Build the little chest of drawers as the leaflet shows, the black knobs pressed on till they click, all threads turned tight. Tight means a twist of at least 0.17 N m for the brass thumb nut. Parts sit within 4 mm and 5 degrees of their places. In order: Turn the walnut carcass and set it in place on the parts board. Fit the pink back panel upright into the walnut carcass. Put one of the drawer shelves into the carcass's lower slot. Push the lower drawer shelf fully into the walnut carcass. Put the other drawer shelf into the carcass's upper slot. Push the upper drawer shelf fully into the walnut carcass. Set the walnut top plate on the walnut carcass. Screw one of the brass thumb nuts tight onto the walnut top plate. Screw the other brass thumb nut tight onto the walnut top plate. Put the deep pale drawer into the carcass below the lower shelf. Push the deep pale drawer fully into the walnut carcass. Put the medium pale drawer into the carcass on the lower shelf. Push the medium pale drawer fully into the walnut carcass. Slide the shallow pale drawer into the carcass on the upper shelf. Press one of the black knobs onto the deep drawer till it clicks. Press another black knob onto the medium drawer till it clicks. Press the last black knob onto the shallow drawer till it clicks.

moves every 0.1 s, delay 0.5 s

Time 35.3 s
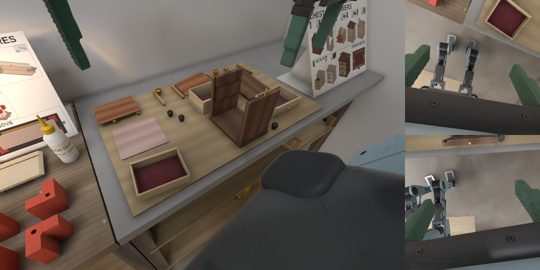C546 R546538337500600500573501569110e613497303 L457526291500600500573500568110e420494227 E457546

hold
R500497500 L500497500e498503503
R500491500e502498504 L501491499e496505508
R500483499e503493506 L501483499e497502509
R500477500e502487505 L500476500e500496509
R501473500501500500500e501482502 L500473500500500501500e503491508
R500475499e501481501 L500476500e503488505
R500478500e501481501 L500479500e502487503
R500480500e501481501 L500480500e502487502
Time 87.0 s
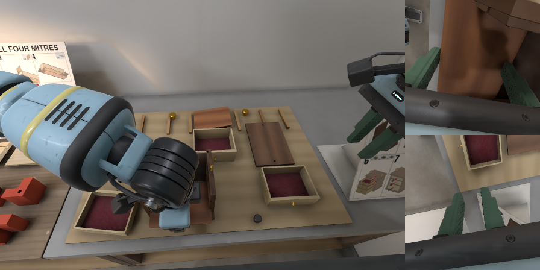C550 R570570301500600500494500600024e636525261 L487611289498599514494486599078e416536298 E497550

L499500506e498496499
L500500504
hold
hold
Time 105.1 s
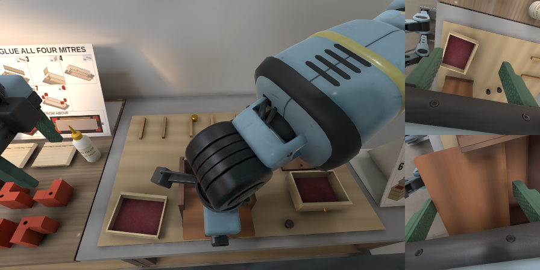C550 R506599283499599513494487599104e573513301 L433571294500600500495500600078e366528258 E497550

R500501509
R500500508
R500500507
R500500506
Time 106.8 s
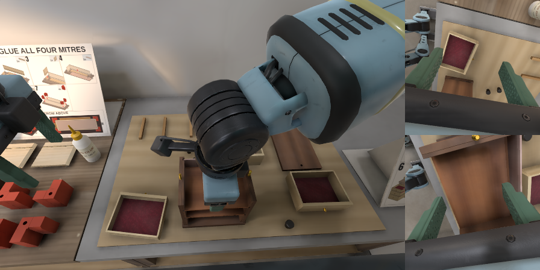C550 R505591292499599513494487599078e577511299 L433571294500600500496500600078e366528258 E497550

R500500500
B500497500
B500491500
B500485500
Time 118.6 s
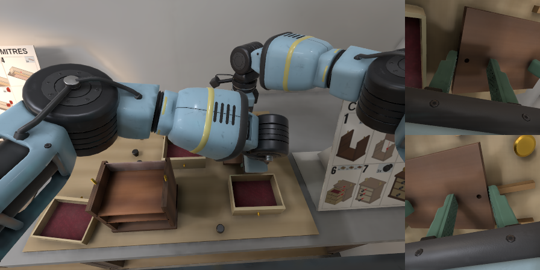C550 R528615359500599486499514599044e573544307 L530619328500592539501461592042e458546299 E497550

R487472481495509501500 L482466500503508500500
R487472481496509501500 L482467500502509500500
R487471481496509501500 L482467499503509500500
R486472481496508502500e501483497 L483467499503509499500
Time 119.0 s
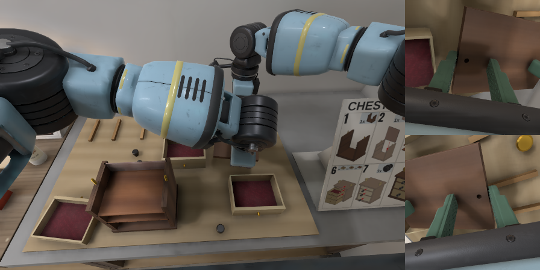C550 R524602355497599486512515598044e576536306 L522607324505592538513461591042e447536300 E497550

R485473480496508502500 L483467499503509499500
R484477479495510502500 L482471499503510499500
R483481478495510502500 L481476498503511499500
R482486477495511502500 L479481497503511499500
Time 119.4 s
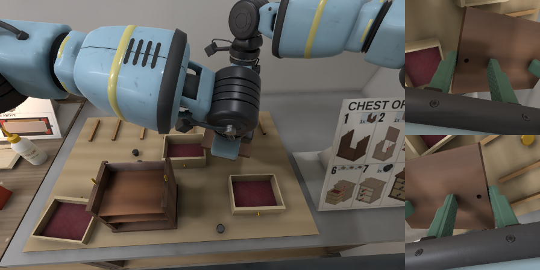C550 R520589350494599486525515595044e578528304 L514593320509593536526462589042e435528299 E497550

R480490475496512502500 L478485496503512499500e467495489
R479495473496513502500 L476491495502514499500e465497487
R477498472496514503500e501493497 L476494495502515499500
R476500472496514503500e499492497 L476495495503515498500
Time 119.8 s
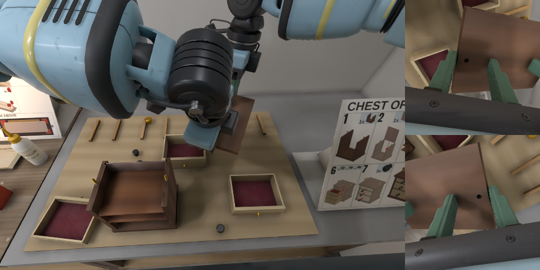C550 R516579345491599486539517591045e579521303 L505582317514593534538463585042e423521297 E497550

R476500471496514503500e498491497 L477496495503515498500
R475501471496514504500 L477497495502515498500
R474500471496514504500 L478496494502515498500
R474500470496514504500 L479496494502515498500
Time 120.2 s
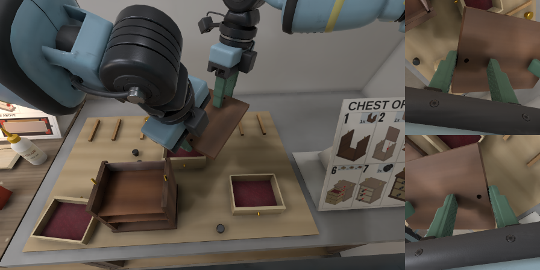C550 R510575337488598487556517581045e580517301 L494578312519594530554465576042e409519292 E497550

R473499470496514504500 L479497495502515498500
R472500470496514504507 L480497494502516497507
R471500471496514504500e490490497 L481497494502516497500
R471499471497515505500e488486495 L481497494502516497500
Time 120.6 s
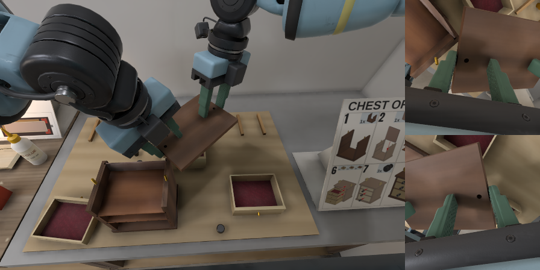C550 R503575328484598489572519567045e580513299 L482577307524594524570466563043e394521285 E497550

R470499471497515505500e487488496 L482497494502515496500
R470499471497514505500e485491497 L483497493501515496500
R469498472498514506500e484487494 L484498493501516497500
R468499472498515506500e482487493 L485498493501516497500
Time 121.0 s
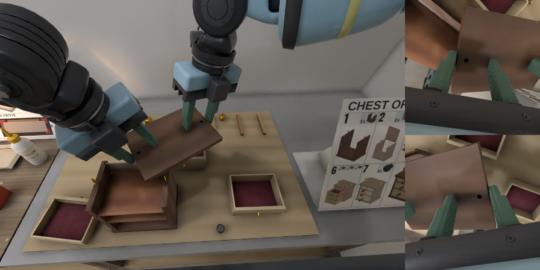C550 R496575319482598491584520550045e578509298 L470577303528595517582468547043e381526276 E497550

R468498472498514506500 L486498492501515496500
R469500475498513506500 L488501492500514496500
R471502479499511506500e483496498 L491504494500512496500
R478509486500507506500e488507505 L499511496500508495500
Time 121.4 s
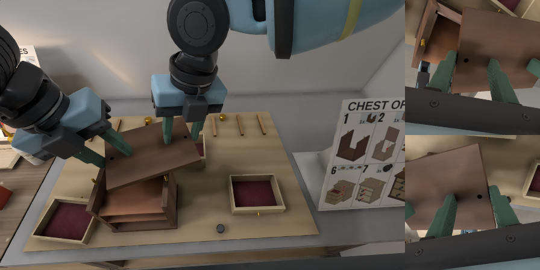C550 R487576308480598494593521530046e572503296 L459576299530595509591469528043e372530267 E497550

R484514493500503506500e494510507 L505516498500504495500
R487510498 L509511499
hold
R488498498500500506500 L510500499
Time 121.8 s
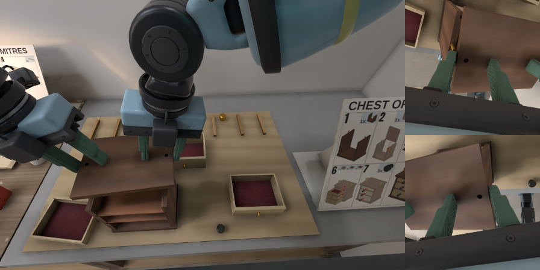C550 R479577298479598497597521510046e564496292 L449576295530595502595470509043e366533259 E497550

hold
L510500500501501495500
hold
R490499499 L512501499
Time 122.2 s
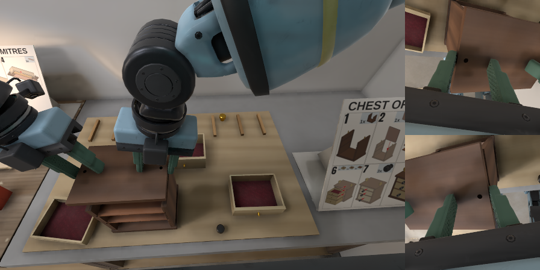C550 R477582296479598498598521505046e561498293 L447582295530595500595470505043e364536256 E497550

R491501497 L513503497
R491502497 L513504497
R491501497 L513504497
R490500498500500505500 L512503499501501495500
R489499499
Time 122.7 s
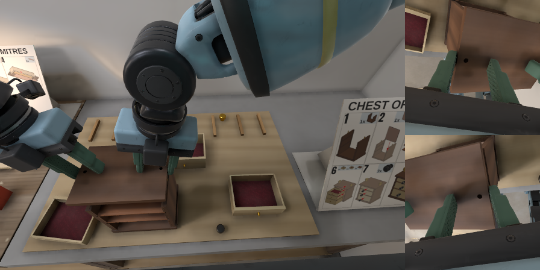C550 R477582296478598499597522505046e561498293 L447582295530595500595470505043e364536256 E497550

L510500500
R488498499 L509500499
R487498499 L509501499
R488499498
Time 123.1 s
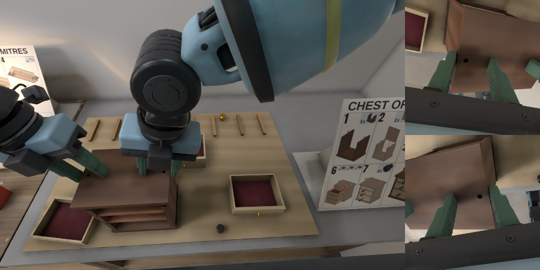C550 R478584295478598499598522505046e561499294 L448584294530595500595470505043e364537256 E497550

L510500499
L511500498
R489498499 L511500499
R490498500 L511500500
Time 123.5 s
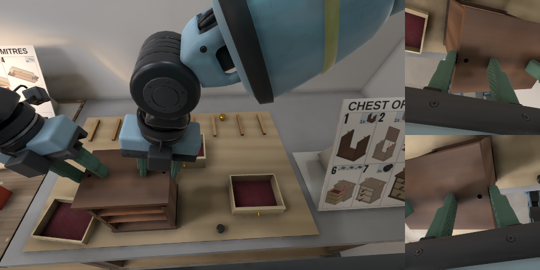C550 R478584295479598499598521505046e561499294 L448584294530595501595470504043e364537256 E497550

L511500501
R489498501
R488499500 L510500500
R487499500 L509501500
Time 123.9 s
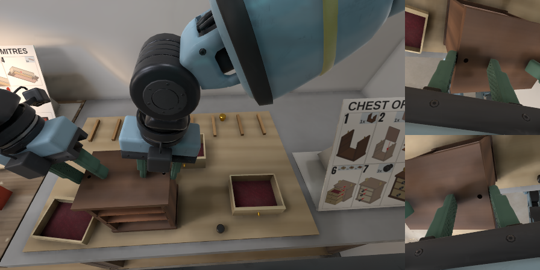C550 R478585294479598499598521505046e560499294 L448585294530595501595470505043e364537256 E497550

hold
R488498499 L510500499
hold
hold
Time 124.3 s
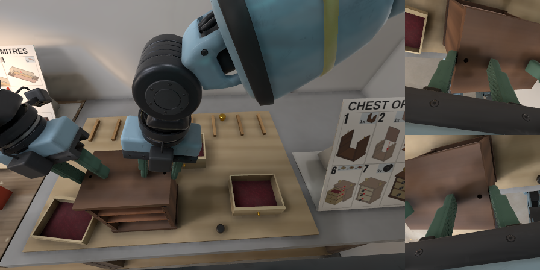C550 R479585295479598499598521505046e561499294 L448585294530595500595470505043e364537257 E497550

hold
R488500499 L510503500
R488504499 L510506500
R488506500 L510508500
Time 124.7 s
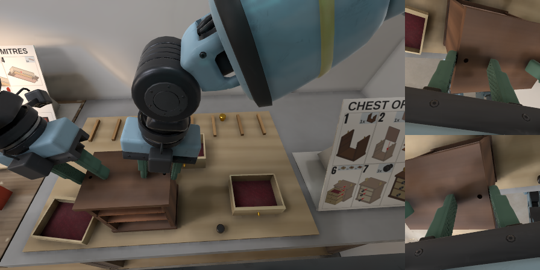C550 R478586295479598499598521505046e560499294 L448585294530595501595470505043e364537256 E497550

R488505500 L510508499e500501500
R488502499
R489499499 L510500500
R492498500 L507499500
R496499500 L503499501
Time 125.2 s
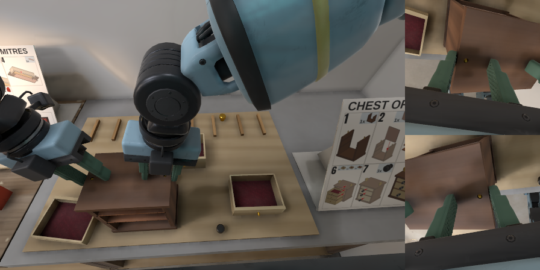C550 R478588295479598499598521505046e560500294 L448587294530595501595470504043e364538256 E497550

R499500501500500504500 L500499501
R502499501500500502500e504497498 L497497502
R504492501 L495491502500500499510
R505486500 L494485500
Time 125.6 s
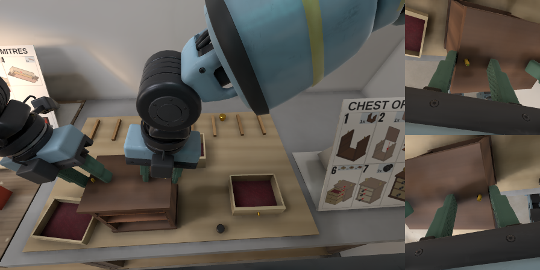C550 R479589295479598499598521505045e559501295 L448589294530595501595470504043e364538256 E497550

R504486500 L496485500
R503490500 L498489500500500500490
R501494500
hold
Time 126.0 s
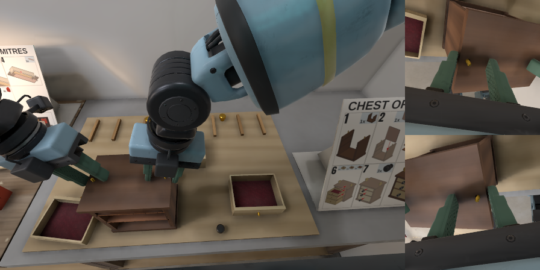C550 R479589295475597499597525505042e562500295 L447588294534594501594466504040e362539254 E497550

hold
hold
hold
hold
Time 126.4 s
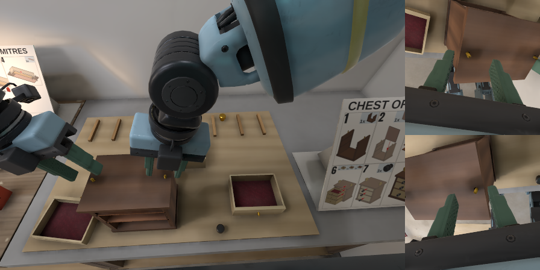C550 R481583295475597499597525505042e565498293 L445582294534594501594466504042e362537252 E497550

R500488500
R500478500
R500483500
hold
L500500500
hold
R500500500
